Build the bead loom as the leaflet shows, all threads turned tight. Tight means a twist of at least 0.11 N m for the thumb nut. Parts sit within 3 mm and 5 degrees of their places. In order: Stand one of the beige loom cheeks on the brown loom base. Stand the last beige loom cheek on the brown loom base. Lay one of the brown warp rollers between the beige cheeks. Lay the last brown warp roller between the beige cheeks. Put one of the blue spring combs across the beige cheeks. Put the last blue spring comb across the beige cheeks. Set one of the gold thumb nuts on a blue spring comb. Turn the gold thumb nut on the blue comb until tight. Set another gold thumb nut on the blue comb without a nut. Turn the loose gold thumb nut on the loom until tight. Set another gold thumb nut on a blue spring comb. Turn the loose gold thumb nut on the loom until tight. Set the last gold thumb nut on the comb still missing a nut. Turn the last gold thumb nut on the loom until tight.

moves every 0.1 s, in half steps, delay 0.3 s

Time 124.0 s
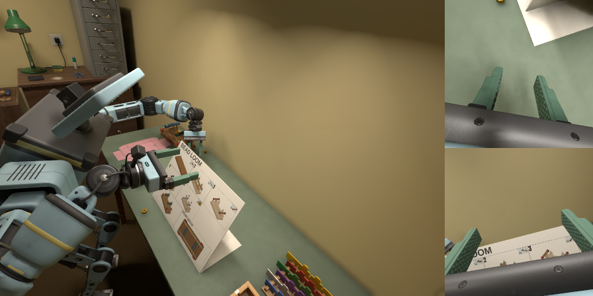C533 R490594374584506554554503416110e405621284 L489666473509582443401504489044e416631539

L552514415474492499500
L539510436480494499500
L524506459488498499500
L511502481
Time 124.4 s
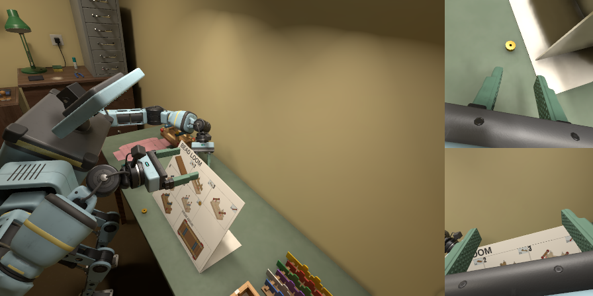C533 R490594374584506554554503416110e405621284 L501669453513569429402501483044e425639525

L504500496498498500500
hold
L500502502500500500500
hold
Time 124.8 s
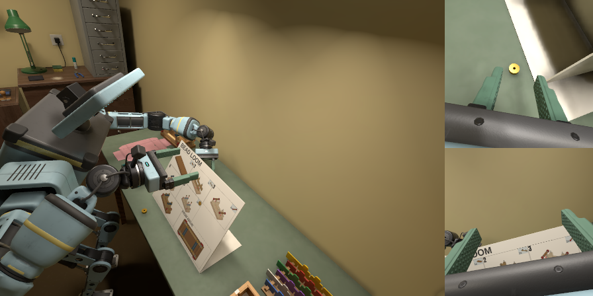C533 R490594374584506554554503416110e405621284 L504670447514565425402500481044e427641521

hold
L502512492
L503528482
L509548470
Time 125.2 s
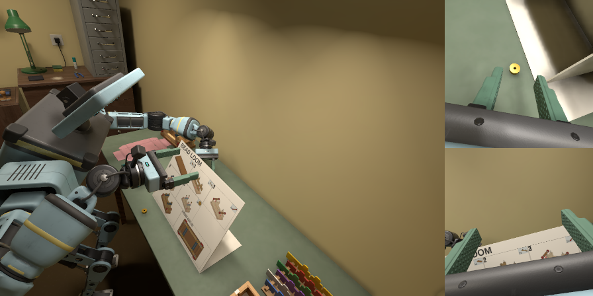C533 R490594374584506554554503416110e405621284 L505670447514564425402500481044e427641521

L512558461
L510558457
L508548464
L505534474
